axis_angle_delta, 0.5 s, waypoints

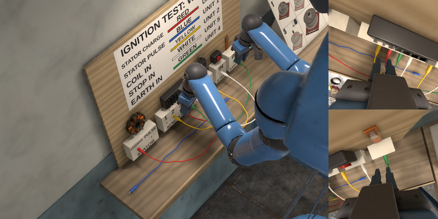R 593 -288 984, 27 -3 -96, -19 -98 -2, 18. L 595 42 984, 27 5 -96, 19 -98 0, 18. Base. Camera -299 869 2397, 51 -41 -75, -73 -67 -12

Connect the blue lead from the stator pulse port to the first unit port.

right position: -1.1 5.4 -0.4; rotation: 0.13 0.05 -0.99 32.2
left position: -1.2 16.0 -0.4; rotation: 0.02 0.00 1.00 33.3
base: 0.0 0.0 0.0
